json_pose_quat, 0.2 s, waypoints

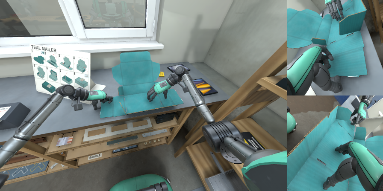R 558 -211 794, 11 2 -99, -4 100 2, 96, tips 15 -11 123, 21 102 125, 3 105 125, -13 106 122, -28 105 102. L 562 127 785, 6 -11 -99, -41 90 -12, 31, tips 14 -15 108, 16 -77 108, 6 -43 75, -10 -40 66, -21 -39 60. Base. Head -12 36. Camera 154 -16 1262, 68 -16 -71, -20 -98 3
{"right": {"position": [0.558, -0.211, 0.794], "rotation": [0.055, -0.021, 0.998, 0.010], "gripper": 0.096, "thumb": [0.015, -0.011, 0.123], "index": [0.021, 0.102, 0.125], "middle": [0.003, 0.105, 0.125], "ring": [-0.013, 0.106, 0.122], "little": [-0.028, 0.105, 0.102]}, "left": {"position": [0.562, 0.127, 0.785], "rotation": [0.017, -0.213, 0.975, -0.058], "gripper": 0.031, "thumb": [0.014, -0.015, 0.108], "index": [0.016, -0.077, 0.108], "middle": [0.006, -0.043, 0.075], "ring": [-0.010, -0.040, 0.066], "little": [-0.021, -0.039, 0.060]}, "base": [0.000, 0.000, 0.000], "head": [-0.202, 0.634]}

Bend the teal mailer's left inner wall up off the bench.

{"right": {"position": [0.557, -0.211, 0.783], "rotation": [0.048, -0.023, 0.999, -0.003], "index": [0.021, 0.105, 0.124], "middle": [0.004, 0.106, 0.126], "little": [-0.028, 0.106, 0.102]}, "left": {"position": [0.564, 0.122, 0.797], "rotation": [0.019, -0.213, 0.974, -0.074], "gripper": 0.029, "thumb": [0.016, -0.016, 0.107], "middle": [0.007, -0.044, 0.075]}}
